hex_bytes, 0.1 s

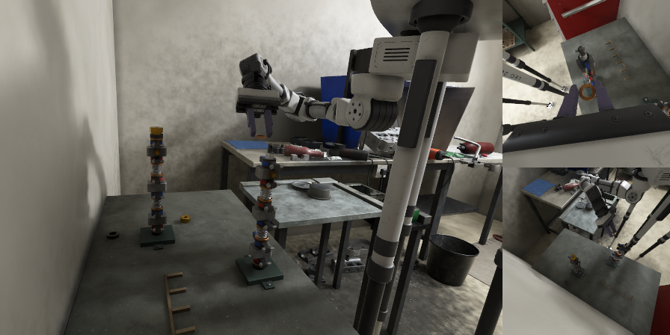R 31 80 680, 14 71 -69, -98 0 -21, 31. Base. Camera 1167, 2 25 97, 100 -8 0

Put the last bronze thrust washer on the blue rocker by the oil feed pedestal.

8A878B84B86481279DFD8800800800
